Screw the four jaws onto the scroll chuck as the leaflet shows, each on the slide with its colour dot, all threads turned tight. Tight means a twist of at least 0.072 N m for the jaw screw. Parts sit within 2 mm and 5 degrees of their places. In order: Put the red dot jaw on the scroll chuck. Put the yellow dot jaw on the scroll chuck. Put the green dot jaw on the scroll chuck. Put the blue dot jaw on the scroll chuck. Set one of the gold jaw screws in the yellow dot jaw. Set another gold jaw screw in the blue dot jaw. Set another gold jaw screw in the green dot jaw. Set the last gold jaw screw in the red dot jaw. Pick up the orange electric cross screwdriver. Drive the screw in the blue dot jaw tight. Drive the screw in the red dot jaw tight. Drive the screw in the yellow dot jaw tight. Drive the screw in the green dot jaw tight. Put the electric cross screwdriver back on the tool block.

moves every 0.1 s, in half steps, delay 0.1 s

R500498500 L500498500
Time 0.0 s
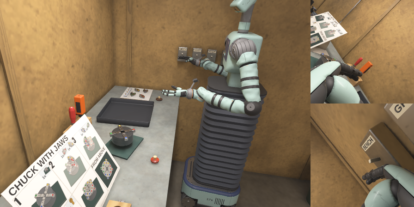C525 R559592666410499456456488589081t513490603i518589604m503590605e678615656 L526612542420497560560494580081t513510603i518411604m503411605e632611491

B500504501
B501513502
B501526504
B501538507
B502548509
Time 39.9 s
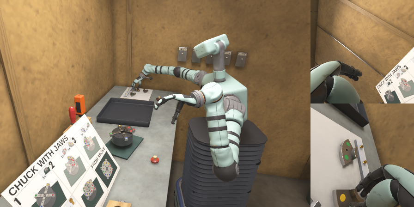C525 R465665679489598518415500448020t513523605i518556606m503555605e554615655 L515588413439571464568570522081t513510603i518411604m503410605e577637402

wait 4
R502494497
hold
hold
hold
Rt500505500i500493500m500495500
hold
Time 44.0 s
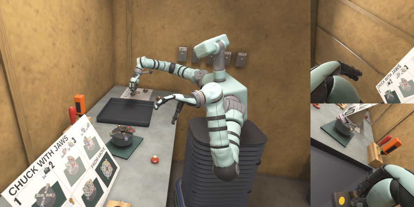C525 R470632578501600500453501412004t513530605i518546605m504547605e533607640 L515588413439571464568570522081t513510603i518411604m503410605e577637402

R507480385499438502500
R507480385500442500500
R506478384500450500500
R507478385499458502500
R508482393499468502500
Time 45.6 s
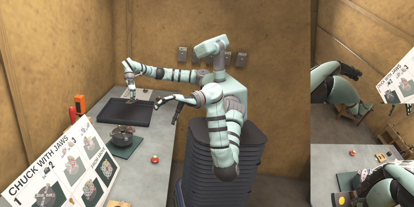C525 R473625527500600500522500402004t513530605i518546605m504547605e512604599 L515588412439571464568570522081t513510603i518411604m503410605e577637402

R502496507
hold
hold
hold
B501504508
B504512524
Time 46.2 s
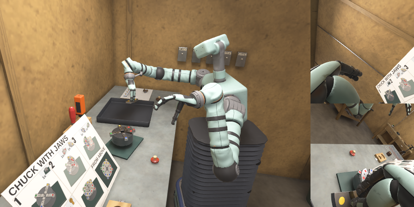C525 R473625527500600500522500402004t513530605i518546605m504547605e511604598 L515588412439571464568570522081t513510603i518411604m503410605e578637401

B506519541
B507524551
B508526553
Rt502514495i500493497m499497498 B507523546
B505516532
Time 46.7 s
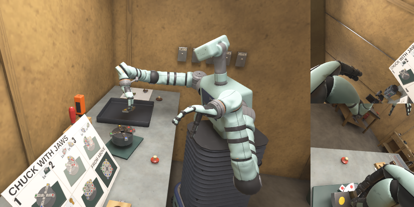C525 R473625490500600501538501408004t513530605i518546605m504547605e499604566 L534589383446571454563570534081t513510603i518411604m503410605e599637384

B502506514
hold
hold
hold
hold
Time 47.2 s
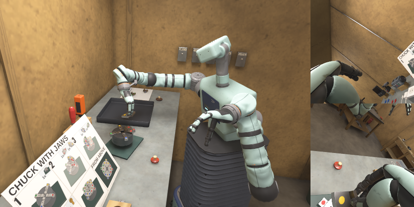C525 R474625484500600500542500409004t513530605i518546605m503547605e497604562 L539588380448570452562570536081t513510603i518411604m503410605e602637382

hold
hold
hold
R502496506
hold
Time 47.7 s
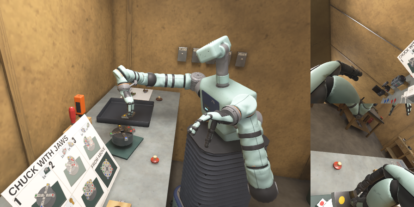C525 R474625482500600500542500409004t513530605i518546605m503548605e497604561 L539588379448571452562570536081t513510603i518411604m503410605e602637382

E502500
E517502
E544504
E577507
E607510
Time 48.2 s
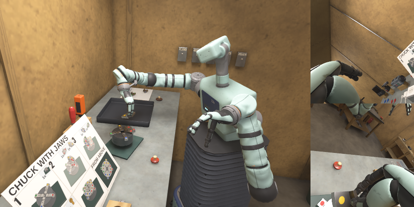C525 R475625482500600500542500409004t513530605i518546605m503548605e497604561 L539588379448571452562570536081t513510603i518411604m503410605e602637382

E629512
E640513
E638513
E623512
E597509
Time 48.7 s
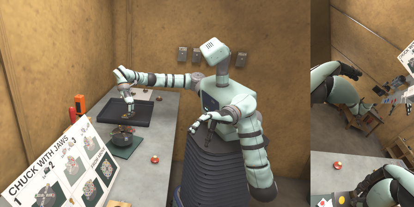C525 R474625482500600500542500409004t513530605i518546605m503548605e497604561 L539588379448571452562570536081t513510603i518411604m503410605e602637382

E562506
Rt500513495m501497499
hold
hold
hold
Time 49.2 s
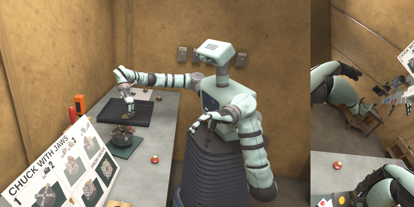C525 R474625482500600500542500409004t513530604i519546605m504548605e497604561 L539588379448571452562570536081t513510603i518411604m503410605e602637382

hold
Rm500495498
hold
R493496506499500502500
R481496509498502506500
R468506510495506517500
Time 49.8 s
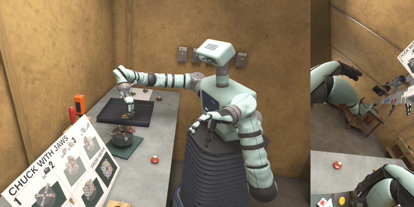C525 R473625483499600500541500409004t513530604i519546605m504548605e497604562 L539588379448571452562570536081t513510603i518411604m503410605e602637382

R460522514490510528500
R469542513490508528500
R485558509493506521500
R498554506495504511500
R501536503498502506500
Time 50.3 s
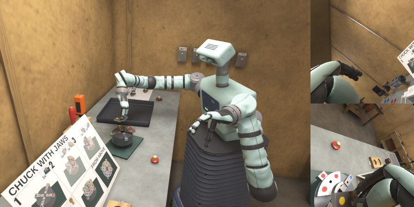C525 R465636485479598494535502406004t513530604i519546605m504548605e498615569 L539588379448571452562570536081t513510603i518411604m503410605e602637382

R502518501
R504504502
hold
Rt502513495
hold
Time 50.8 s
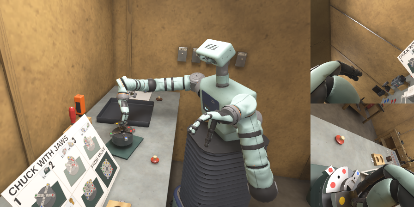C525 R465640485477597494534502406004t513530604i519546605m504548605e498616569 L539588379448571452562570536081t513510603i518411604m503410605e602637382

R501504503500498500500
R502518501
R504522502501498503500
R503518503
R503512503
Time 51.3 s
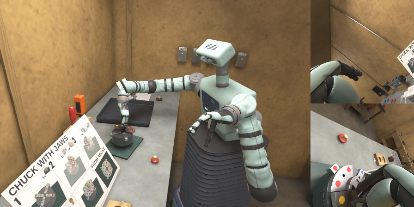C525 R465645485476597494536503407004t514530604i519546605m504547605e499619569 L539588379448571452562570536081t513510603i518411604m503410605e602637382

R501508503
R501504503
hold
hold
R501492503
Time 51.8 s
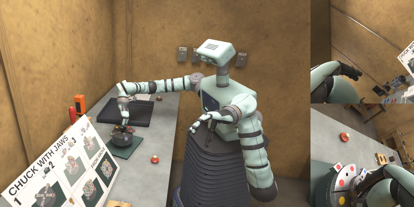C525 R465646485476597494536503407004t513530604i518546605m504547605e499620569 L539588379448571452562570536081t513510603i518411604m503410605e602637382

R501486503
hold
R504490502
hold
hold
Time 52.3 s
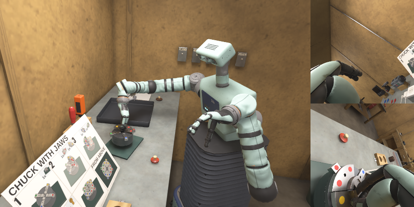C525 R465645484476597494536503407004t514530604i519546605m504547605e499619569 L539588379448571452562570536081t513510603i518411604m503410605e602637382

R501500503498498499500
R501502503497496501500
R501502503497496501500
R503502503
R503502503
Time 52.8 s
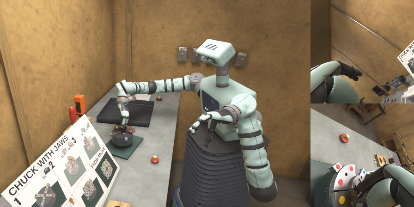C525 R465646485476597492538502407004t514530604i519546605m504547605e499620569 L539588379448571452562570536081t513510603i518411604m503410605e602637382

hold
hold
R502490501
R502484501
R501486503
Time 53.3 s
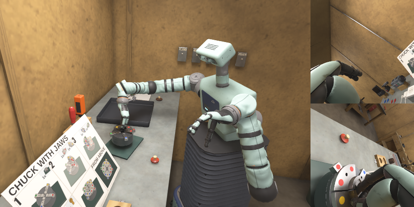C525 R465645484477597492538501407004t514530604i519546605m504547605e499620569 L539588379448571452562570536081t513510603i518411604m503410605e602637382

hold
R503494503
hold
hold
R501500503502500501500
R501504503
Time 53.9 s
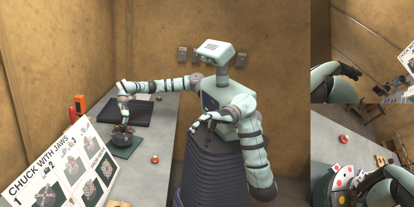C525 R465645485476597493538502407004t514530604i519546605m504547605e499620569 L539588379448571452562570536081t513510603i518411604m503410605e602637382

R501506503
R502504501
R502500501
hold
hold
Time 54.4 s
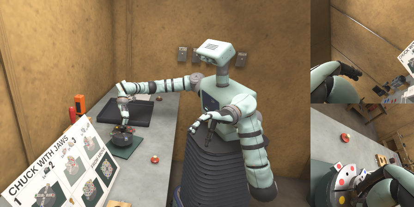C525 R464646485476597493538502407004t514530604i519546605m504547605e499620569 L539588379448571452562570536081t513510603i518411604m503410605e602637382

R503492503
R503484503
hold
hold
R501494503
hold
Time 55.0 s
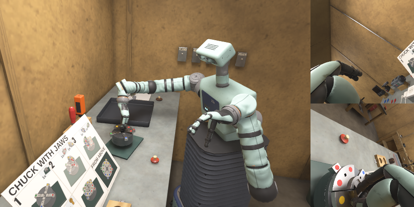C525 R464645485476597493538502407004t514530604i519546605m504547605e499619569 L539588379448571452562570536081t513510603i518411604m503410605e602637382

hold
R501500503500498500500
R501504503
R501504503
R502502501
R502502501
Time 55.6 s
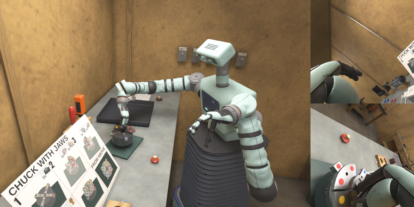C525 R464646484477597493539502408004t514530604i519546605m504547605e499620569 L539588379448571452562570536081t513510603i518411604m503410605e602637382

hold
R501498503
hold
Rt500510497i499495499m500496498
Rt500503499i500498499m500499499
Rt500499500i500501500m500501500
Rt500499500i500502500m500502500
Rt500498500i500502500m500502500
Rt500498500i500503500m500503500
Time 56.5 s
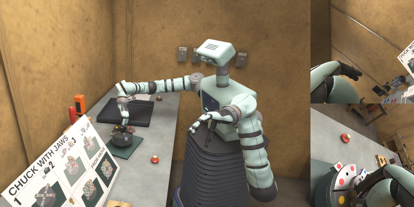C525 R464646485477597493539502408008t514527605i518547605m504549605e499620569 L539588379448571452562570536081t513510603i518411604m503410605e602637382

Rt500494500i500508500m500506500
Rt500496500i500510500m500506500
Rt499497500
Ri500503500
hold
R501486503
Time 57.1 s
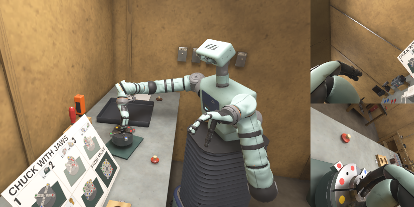C525 R464646484476597493539502408020t513523605i518557605m504555605e499620569 L539588379448571452562570536081t513510603i518411604m503410605e602637382

R501472503i499499500
R503456503
R503440503497504501500
R501422509491518505500
R499408517485534511500
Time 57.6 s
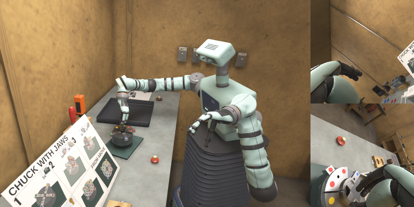C525 R464635485475597492535501406020t513523605i517556605m504555605e498613571 L539588379448571452562570536081t513510603i518411604m503410605e602637382

R498410532477548514500
R495422543470554514500
R492436544469554513500
R492444540467554512500
R495450537462554512500
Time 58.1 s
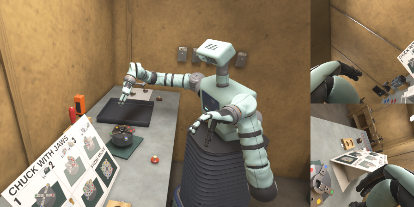C525 R462614494458589485490479403020t513523605i517556605m504555605e501608588 L539588379448571452562570536081t513510603i518411604m503410605e602637382

R497454533460552512500
R495456533459550509500
R494456534458548508500e508528512
R494456534457548510500
R494454534453546509500
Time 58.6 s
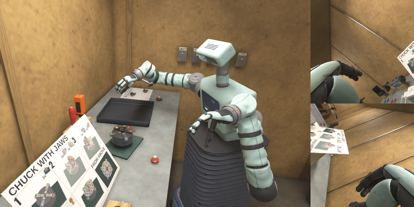C525 R460601503440577477452443434020t513523605i517556605m504555605e505613595 L539588379448571452562570536081t513510603i518411604m503410605e602637382

R493448538451544508500
R492442544452542506500
R490434550452538506500
R487430553455534505500
R490442544467524501500
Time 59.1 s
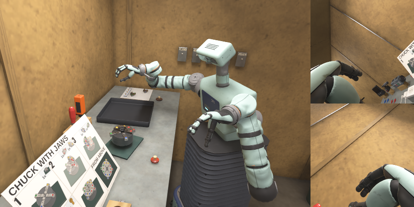C525 R457584515425560471441420488020t513523605i517556605m504556605e504618592 L539588379448571452562570536081t513510603i518411604m503410605e602637382

R494458530480516500500
R496478516
R500492506
hold
hold
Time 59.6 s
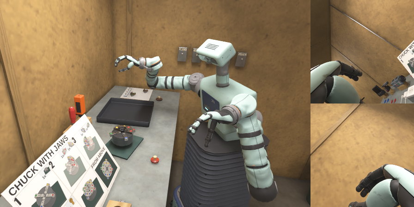C525 R455577520422556471441420504020t513523605i517556605m504556605e503618590 L539588379448571452562570536081t513510603i518411604m503410605e602637382

hold
hold
R502498501
hold
R502498501
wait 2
B500500499
B499498492
B497495478
B496491462
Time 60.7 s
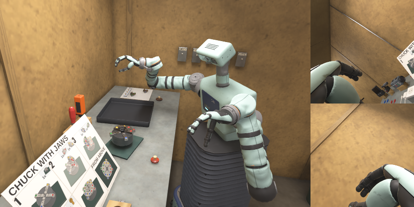C525 R455577523422556473441420505020t513523605i517556605m504556605e506618595 L537589380447571453563570535081t513510603i518411604m503410605e598637383

B494488449
B493486440
B492485435
R504496499500500502500 B492485433
B492485435
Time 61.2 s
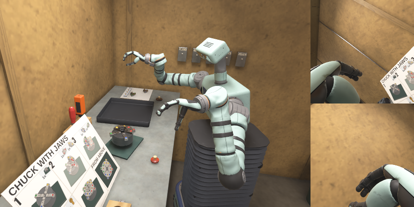C525 R463577566418556490443420518020t513523605i517556605m504556605e529618626 L512588409438571465569570520081t513510603i518411604m503410605e570637399

B493487442
B495489453
B496492466
B498496481
hold
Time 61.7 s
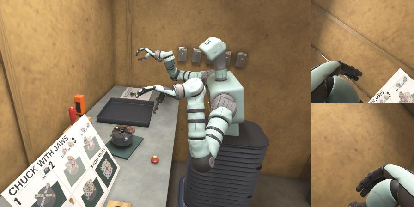C525 R476577599417555505448419528020t513523605i517556605m504556605e549618644 L496588436433571477571570507081t513510603i518411604m503410605e554637413

R500496494
hold
hold
hold
hold
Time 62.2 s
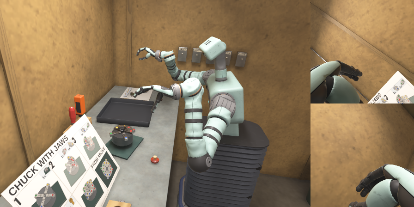C525 R476577599417555506448419528020t513523605i517556605m504556605e549618644 L495588436433571478571570507081t513510603i518411604m503410605e554637413

hold
hold
E492504
E468514
E436526
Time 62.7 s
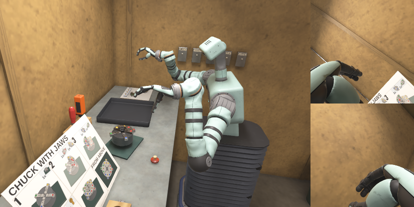C525 R476577599417555506448419528020t513523605i517556605m504556605e549618644 L495588436433571478571570507081t513510603i518411604m503410605e554637413

E411537
E404540
E419534
E449521
hold
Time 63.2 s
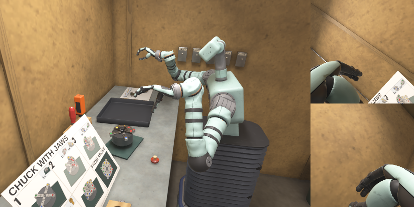C525 R476577599417555506448419528020t513523605i517556605m504556605e549618643 L495588436433571478571570507081t513510603i518411604m503410605e554637413

hold
hold
hold
hold
hold
R499510514499500498500
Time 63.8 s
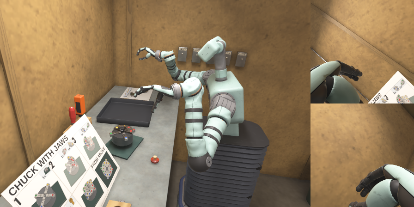C525 R476577599417555506448419528020t513523605i517556605m504556605e549618643 L495588436433571478571570507081t513510603i518411604m503410605e554637413

R494528529499500494500
R488548549499500487500
R482564567498502480500
R476576577495502473500
R475580583496502465500e541500529
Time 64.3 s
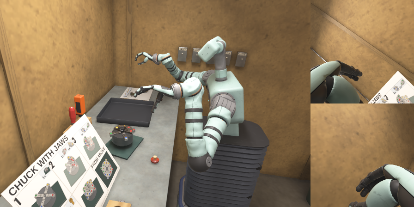C525 R471593614427568505436429530020t513523605i517556605m504556605e559622651 L495588436433571478571570507081t513510603i518411604m503410605e554637413

R475582583494502459500e530488522
R474580581493504453500
R472580582495504449500
R471580580495504449500
R471582580495504452500
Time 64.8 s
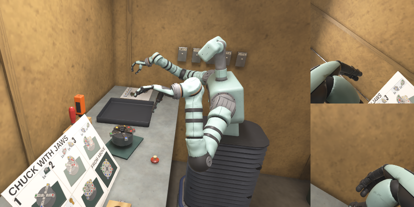C525 R464618637464593502413466535020t513523605i517556605m504556605e562619654 L495588436433571478571570507081t513510603i518411604m503410605e554637413

R473582579497504455500
R478586572499504463500
R482588560499502471500
R487590540499502479500
R491586524501502486500
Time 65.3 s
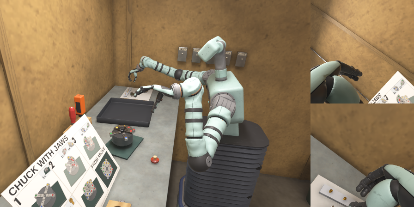C525 R458643655496600499408497538020t513523605i517556605m504556605e554620647 L495588436433571477571570507081t513510603i518411604m503410605e554637413

R497570511
R501546502
R502522499
hold
hold
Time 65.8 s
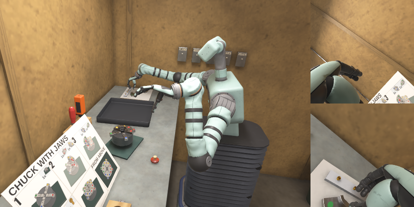C525 R458655656499600500408500538020t513523605i517556605m504556605e553624645 L495588436433571477571570507081t513510603i518411604m503410605e554637413

hold
hold
R502510499
R501524497501500497500
R501534497
R503536498
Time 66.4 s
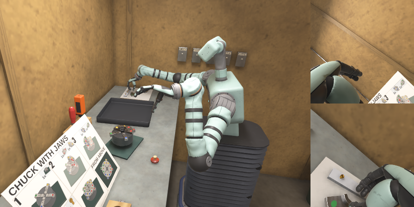C525 R457661656501600500408501538020t513523605i517556605m504556605e552626644 L495588436433571477571570507081t513510603i518411604m503410605e554637413

R504530500
R503518501
R502508499
hold
hold
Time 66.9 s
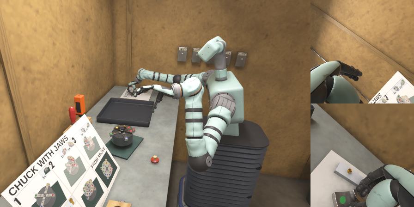C525 R458666656501600500408501538020t512523604i517556605m504556605e553628644 L495588436433571478571570507081t513510603i518411604m503410605e554637413

R503498501
Rt501503500i500498500m500497500
Rt500505500i500496500m500495500
Rt500505500
Rt500505500i500496500m500495500
Rt500505500i500496500m500495500
Rt500505500i500496500m500495500
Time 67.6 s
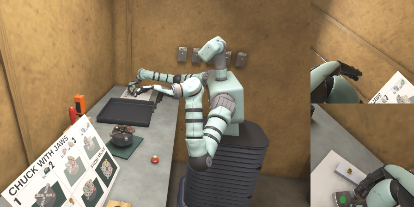C525 R458666656501600500408501538011t513527605i517551605m504550605e553628644 L495588436433571478571570507081t513510603i518411604m503410605e554637413

Rt500506500i500496500m499500500
Rt500504499i500499500m500498499
Rt501508497i500496498m500497498
hold
R502496499t501509497i500495498m500495498
R502488499t501510497i500495499m500495499
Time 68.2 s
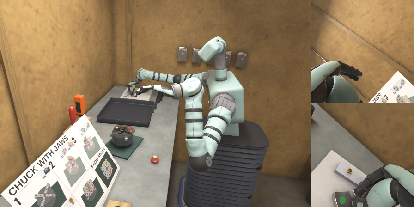C525 R458666656501600500408501538005t513531604i517548605m504548605e553628644 L495588436433571477571570507081t513510603i518411604m503410605e554637413

R503476501t501511497i500494499
R503464501t501512496i500493498
R503454498
R503438498t501513495i499493497m500495497
R503428501
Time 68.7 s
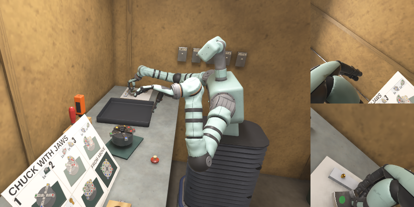C525 R458656656501600500408500538004t513531605i518548605m503547606e552624645 L495588436433571477571570507081t513510603i518411604m503410605e554637413

R502438499
R503456498
R503476501
R503490501
hold
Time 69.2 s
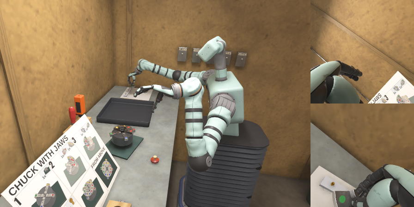C525 R457646656501600500408501538004t513531604i517548605m503547605e551620645 L495588436433571477571570507081t513510603i518411604m503410605e554637413

hold
R513498483500498500500
R524500462500494500500
R534504444500488500500
R542506430500484500500
R545506427499480498500
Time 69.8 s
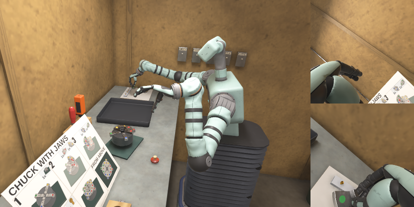C525 R463648646500600501405500532004t513531604i517548605m503547605e557624649 L495588436433571477571570507081t513510603i518411604m503410605e554637413

R545508424499476498500
R547508423499474498500
R547508423498470497500t500513495
R545508424498466497500
R545506424499462498500
